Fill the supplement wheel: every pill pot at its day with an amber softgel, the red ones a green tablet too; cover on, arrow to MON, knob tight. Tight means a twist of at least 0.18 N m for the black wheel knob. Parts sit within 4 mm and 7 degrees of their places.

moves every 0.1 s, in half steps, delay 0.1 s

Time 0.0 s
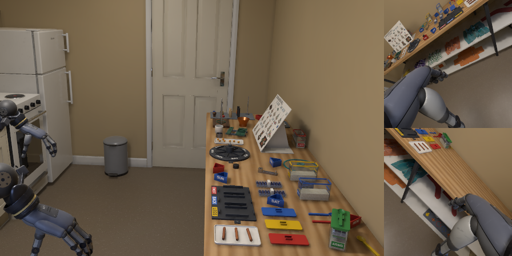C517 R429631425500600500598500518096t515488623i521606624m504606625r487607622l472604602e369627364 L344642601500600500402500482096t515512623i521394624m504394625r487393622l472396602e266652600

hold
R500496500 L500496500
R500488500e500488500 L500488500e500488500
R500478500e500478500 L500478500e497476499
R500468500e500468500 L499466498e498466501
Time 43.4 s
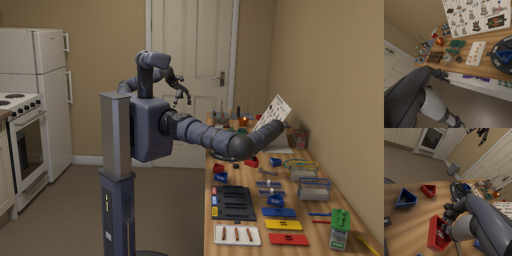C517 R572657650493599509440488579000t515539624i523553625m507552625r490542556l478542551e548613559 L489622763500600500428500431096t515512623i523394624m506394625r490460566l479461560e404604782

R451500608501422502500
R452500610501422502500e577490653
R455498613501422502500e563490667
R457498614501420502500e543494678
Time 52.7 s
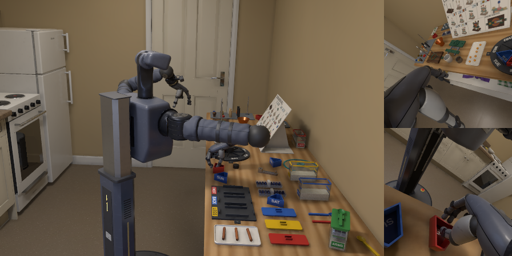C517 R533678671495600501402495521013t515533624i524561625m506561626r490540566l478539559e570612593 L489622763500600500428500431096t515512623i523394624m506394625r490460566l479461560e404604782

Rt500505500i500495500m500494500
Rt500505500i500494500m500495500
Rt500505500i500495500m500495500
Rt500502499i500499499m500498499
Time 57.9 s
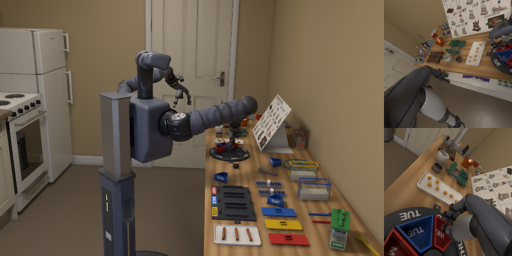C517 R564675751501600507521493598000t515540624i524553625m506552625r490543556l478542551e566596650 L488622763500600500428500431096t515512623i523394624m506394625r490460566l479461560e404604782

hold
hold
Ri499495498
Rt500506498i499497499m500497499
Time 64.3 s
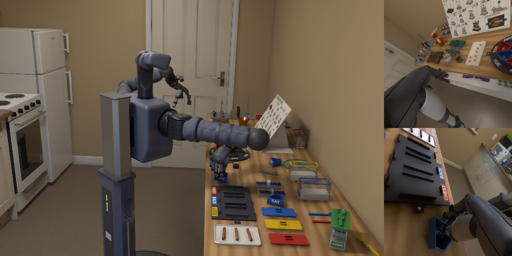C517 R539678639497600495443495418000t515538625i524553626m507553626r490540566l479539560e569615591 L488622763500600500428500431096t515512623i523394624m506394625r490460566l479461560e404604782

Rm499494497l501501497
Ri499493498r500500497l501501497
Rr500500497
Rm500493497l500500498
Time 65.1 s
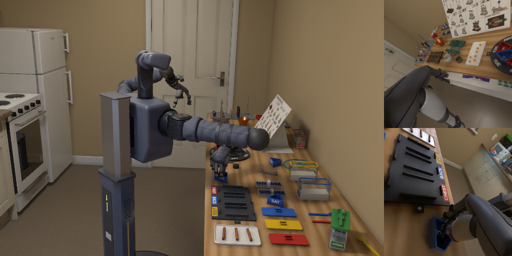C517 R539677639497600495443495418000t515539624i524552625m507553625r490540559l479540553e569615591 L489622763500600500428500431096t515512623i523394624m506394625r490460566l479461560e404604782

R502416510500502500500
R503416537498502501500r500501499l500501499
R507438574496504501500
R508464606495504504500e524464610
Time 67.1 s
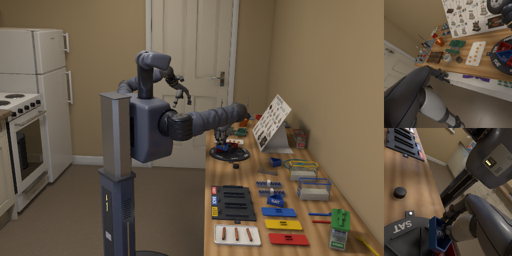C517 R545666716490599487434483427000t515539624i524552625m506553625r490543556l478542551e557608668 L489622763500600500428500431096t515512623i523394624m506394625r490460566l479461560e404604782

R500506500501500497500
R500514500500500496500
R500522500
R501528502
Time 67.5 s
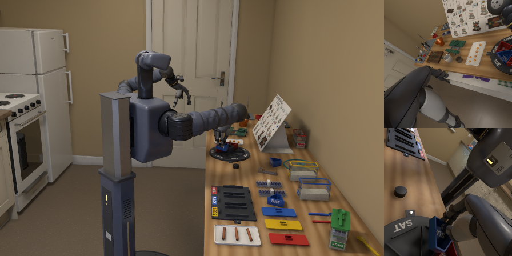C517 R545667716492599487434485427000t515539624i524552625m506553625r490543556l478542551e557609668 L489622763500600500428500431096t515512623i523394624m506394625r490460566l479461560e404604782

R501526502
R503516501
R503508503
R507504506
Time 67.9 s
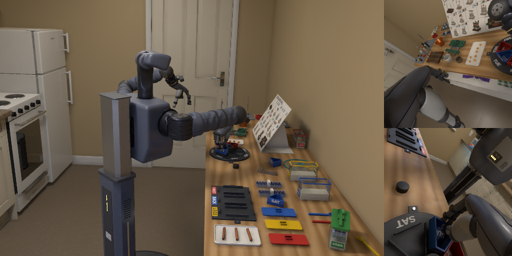C517 R546672717492599487434485427000t515539624i524552625m506553625r490543556l478542551e557612669 L489622763500600500428500431096t515512623i523394624m506394625r490460566l479461560e404604782

R505504507
R501508504
R497510497508500493500
R495512493515502488500e521478471
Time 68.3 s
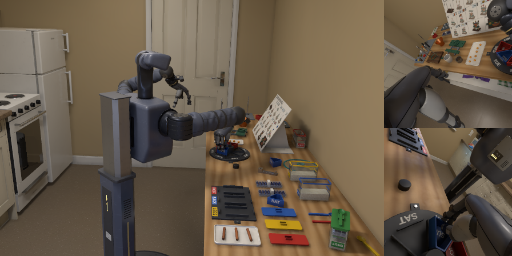C517 R546673718492599487434485427000t515539624i524552626m506553625r490543556l478542551e556613671 L488622763500600500428500431096t515512623i523394624m506394625r490460566l479461560e404604782

R495508493512500491500
hold
hold
hold
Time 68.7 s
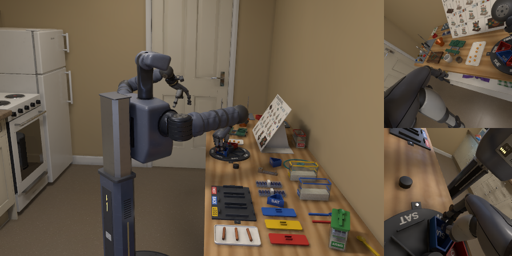C517 R546675717498600494433494426000t515539624i524552626m506553625r490543556l478542551e559610666 L488622763500600500428500431096t515512623i523394624m506394625r490460566l479461560e405604782

Rt501509497i498495498m500495498
R500500500t500503499i499498499m500498499
Rt500499500i500501500m500501500
Rt500498500i501502500m500502500
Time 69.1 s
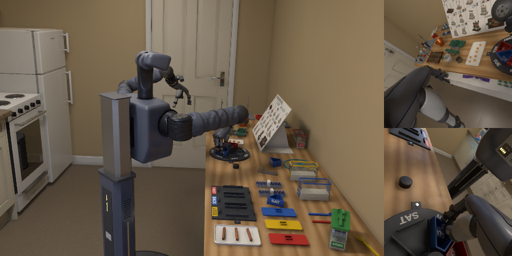C517 R546675717498600494433494426000t515539624i524553626m507553625r490543556l478542551e559610666 L488622763500600500428500431096t515512623i523394624m506394625r490460566l479461560e404604782

Rt500497500i500504500m500504500
Rt500496500i500504500m500504500
Rt500495500i500507500m500507500r500500503l501498504
Rr500499504l500499503
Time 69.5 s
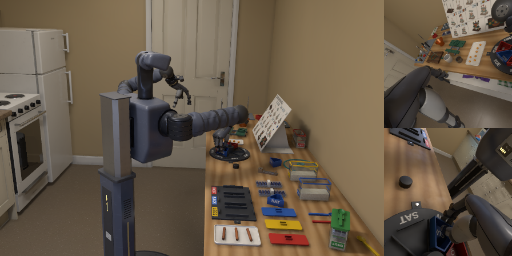C517 R546675717498600494433494426006t515535624i524556626m507557625r490543556l478542551e559610666 L489622763500600500428500431096t515512623i523394624m506394625r490460566l479461560e404604782

Ri500504500r500498507l501498506
Rr500499504l500499503
Rr499501503l500500503
Rr500500502l500500502
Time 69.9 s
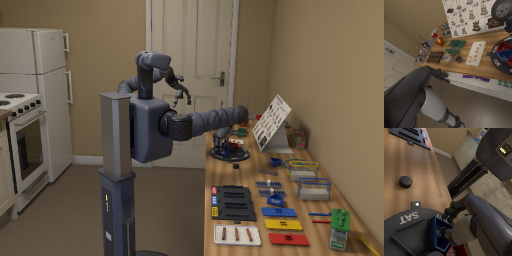C517 R546675717498600494433494426015t515532624i524562626m507562625r490541562l478539556e559610667 L489622763500600500428500431096t515512623i523394624m506394625r490460566l479461560e404604782

Rr500500502l501499502
Rl501499502
Rr500499501
Rr500499501
Rr500499501
R500496500500502500500
R501476497500504500500
R504454488500508500500
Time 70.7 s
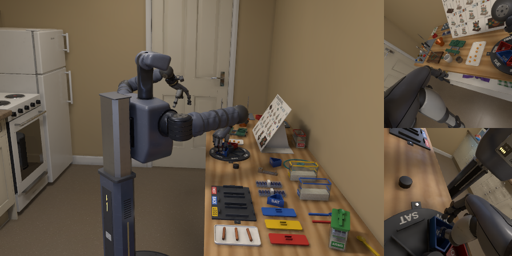C517 R546675717498600494433494426015t515532624i524562626m507562625r490540566l479539559e559610666 L489622763500600500428500431096t515512623i523394624m506394625r490460566l479461560e404604782

R514442458500528500500
R525442424500548500500e555464390
R535464395502564499500e561472349
R542488378501574502500e550484321
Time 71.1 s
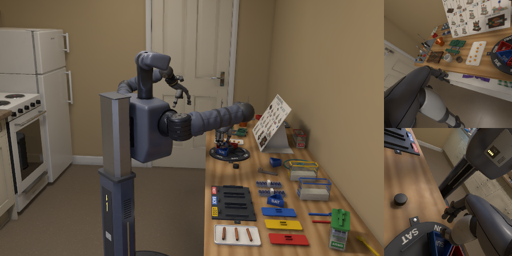C517 R549664709497600494419494441015t515532624i524562626m507562625r490540566l479539559e566604653 L488622764500600500428500431096t515512623i523394624m506394625r490460566l479461560e404604782

R542500373501576502500e531498309
R541500376500576500500e508506311
R540500374500576500500e485512311
R540498374501576502500e463520315
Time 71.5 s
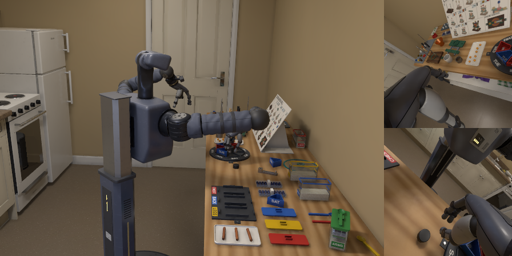C517 R558662682495600498400495493015t515532624i524562626m507562625r490540566l479539559e573602613 L489622763500600500428500431096t515512623i523394624m506394625r490460566l479461560e404604782

R540500374501576502500e443532327
R543500375500576500500
R543500375499576498500
R541500376500574500500e395550373
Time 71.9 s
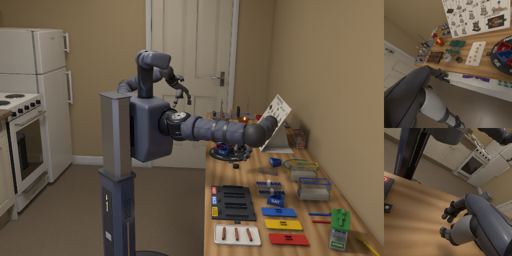C517 R567662655494600502413494549015t515532624i524562626m507562625r490540566l479539559e561608575 L489622763500600500428500431096t515512623i523394624m506394625r490460566l479461560e404603782

R541500376500574500500e386558391
R540500374498574501500e389558414
R541500376497576499500
R541500376499576498500
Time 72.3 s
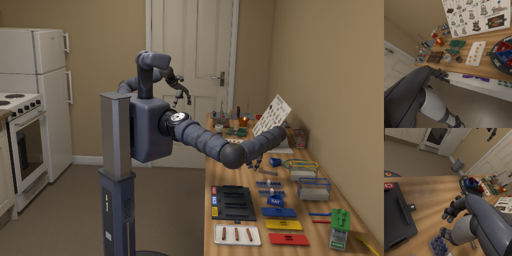C517 R575662628496600505453494588015t515532624i524562626m507562625r490540566l479539559e537620551 L489622763500600500428500431096t515512623i523394624m506394625r490460566l479461560e404604782

R539500376499574498500
R540500378497574499500e415526472
R539504383498574501500
R535512395500570500500
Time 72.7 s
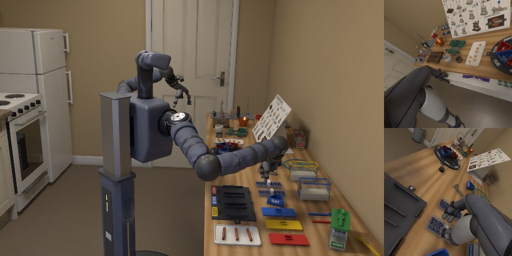C517 R584662601500600505508495600015t515532624i524562626m507562625r490540566l479539559e516627542 L488622763500600500428500431096t515512623i523394624m506394625r490460566l479461560e404604782

R524520427499556498500
R511526462497540499500
R506518487497520499500
hold
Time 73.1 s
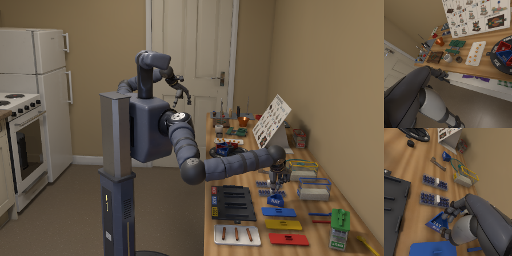C517 R590666584502600505549495587015t515532624i524562626m507562625r490540566l479539559e504629539 L488622763500600500428500431096t515512623i523394624m506394625r490460566l479461560e404604782

hold
hold
R504524505500494500500
R508546510500488500500
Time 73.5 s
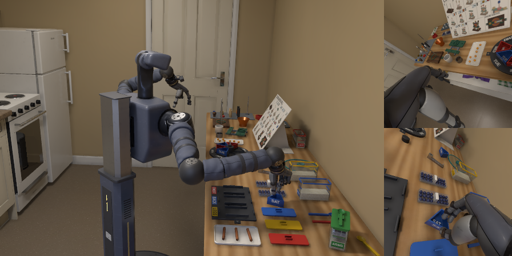C517 R590667584503600504551495586015t515532624i524562626m507562625r490540566l479539559e504629539 L489622763500600500428500431096t515512623i523394624m506394625r490460566l479461560e404604782

R507550508500490500500
R503542503e506514504
R501524502
R498508501
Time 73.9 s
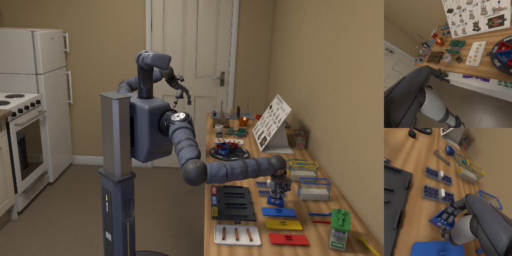C517 R591677585502600504546495589015t515532624i524562626m507562625r490540566l479539559e506631540 L489622763500600500428500431096t515512623i523394624m506394625r490460566l479461560e404604782

hold
hold
Rt500504500i500495500m500496500
Ri500494500m500495500
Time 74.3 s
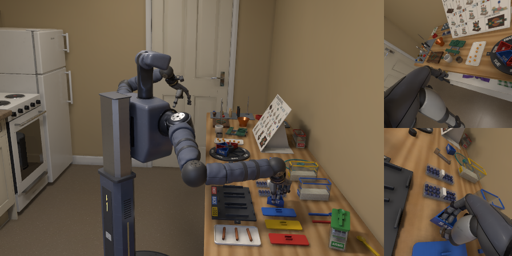C517 R591678586502600505546495589015t515532624i524562626m507562625r490540566l479539559e506631540 L489622763500600500428500431096t515512623i523394624m506394625r490460566l479461560e404604782

Rt500504500i500494500m500495500
Rt500504500i500494500m500495500
Rt500504500i500494500m500495500
Rt500504500m500495500
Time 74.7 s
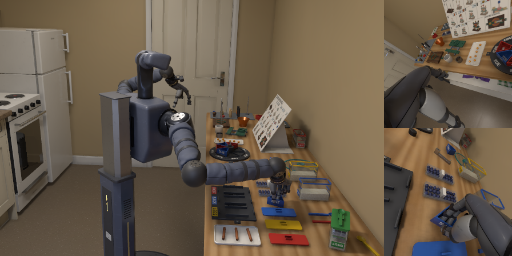C517 R591678586502600505546495589003t515537624i524554626m507555625r490540566l479539559e506631540 L489622763500600500428500431096t515512623i523394624m506394625r490460566l479461560e404604782

Rt499500500m500499500
Rt500506498i498496498m499498498r500500499
Rt501512495i498494497m499496497r500500497l500501498
Rt502515494i498494497m499494496l501500497
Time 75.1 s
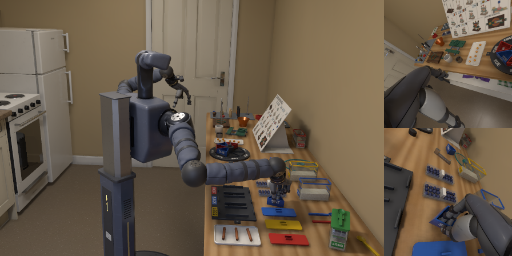C517 R591678586502600505546495589000t515538624i524551626m506554625r490540565l479539559e506631540 L489622763500600500428500431096t515512623i523394624m506394625r490460566l479461560e404604782

Rm500494497r500500497l501500497
R500496500i498493497r500500497l501501497
R500476500t502513496r500500497l501500498
R501450502500498500500r500500497l500500498
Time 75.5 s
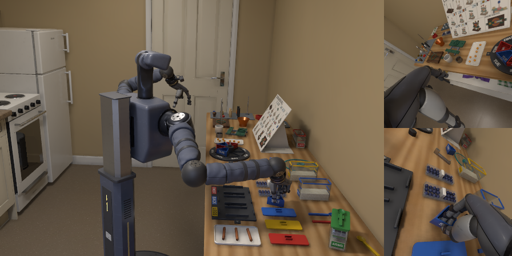C517 R591677585502600505546495589000t515539624i524552625m507553625r490540561l479540555e506631540 L489622763500600500428500431096t515512623i523394624m506394625r490460566l479461560e404604782

R497420514500496500500i498493498r500500497l500500498
R491404533500494500500e517482500
R484426570498490501500e527486503
R475460605496488501500r500501498l500501498e534482504
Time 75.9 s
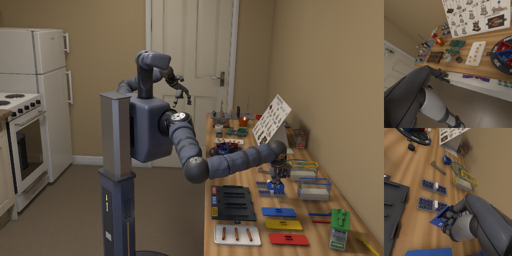C517 R590660591502600505543495590000t515539624i524552626m507553625r491540558l479540553e508628540 L488622763500600500428500431096t515512623i523394624m506394625r490460566l479461560e404604782

R472486624496486501500e544482509
R469496627499484503500e552482513
R469500627499484503500r499502499l500501499e563482519
R469500627498484501500e572480526
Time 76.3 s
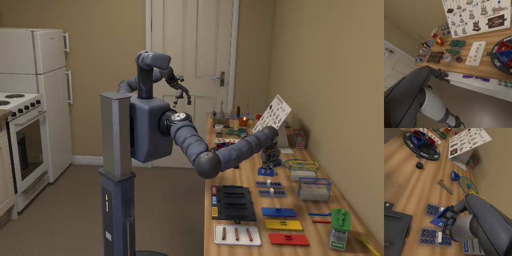C517 R584657617500600502532498595000t515539624i524552626m507553625r491541557l479541551e517624541 L489622763500600500428500431096t515512623i523394624m506394625r490460566l479461560e404604782

R471498626500484500500
R469500627498486501500
R469500627498486501500
R469500627500484500500
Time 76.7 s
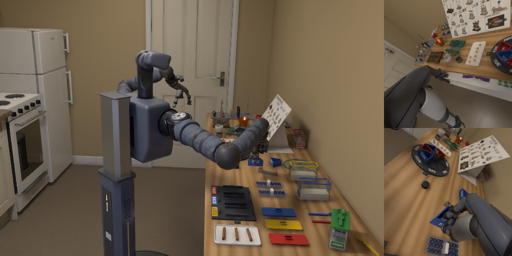C517 R577657645500600500521500598000t515539624i524552626m507553625r490542556l478541551e535618549 L489622763500600500428500431096t515512623i523394624m506394625r490460566l479461560e404604782

R469500627498484501500
R469500627498486501500
R471498626498486501500
R471498626500484500500e571470616
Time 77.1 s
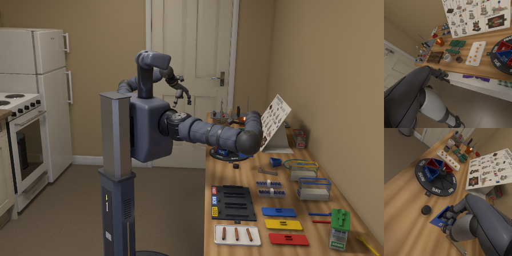C517 R570657672499600498510502599000t515539624i524552626m507553625r490542556l478541551e556611568 L489622763500600500428500431096t515512623i523394624m506394625r490460566l479461560e404604782

R469500627500484500500e561472622
R470502625497484499500e549472631
R472512618497484499500
R475524603499486498500
